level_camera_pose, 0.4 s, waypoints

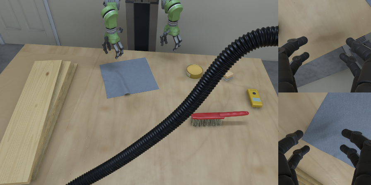R -160 807 1121, 0 100 0, 78 0 -62, 75, tips 18 -49 147, 18 41 147, -18 41 147, -18 -41 147. L 200 806 1201, 1 100 0, -78 0 62, 75, tips 18 49 147, 18 -41 147, -18 -41 147, -18 41 147. Camera 1784, 0 72 69, 100 0 0
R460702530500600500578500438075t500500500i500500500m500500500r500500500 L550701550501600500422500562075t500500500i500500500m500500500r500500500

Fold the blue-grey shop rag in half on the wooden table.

R451712532500600500554500416044t500516500i500482500m500482500r500518500 L528711550500600500443501582044t500484500i500519500m500519500r500481500
